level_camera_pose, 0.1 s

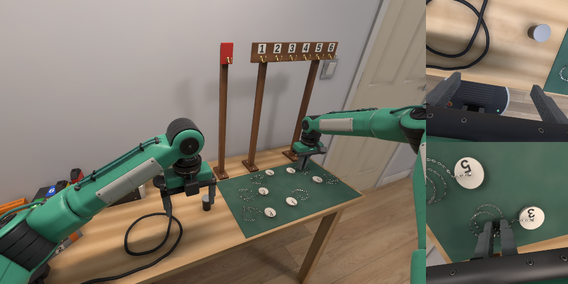R 402 505 670, 0 100 1, -98 0 -21, 12. L -62 396 351, 0 100 0, 94 0 35, 110. Camera 528, 0 49 87, 100 0 0
R601626418500600501402500479012 L485599338500600500594500535110

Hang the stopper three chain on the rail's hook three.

R601627417500600501402500478012
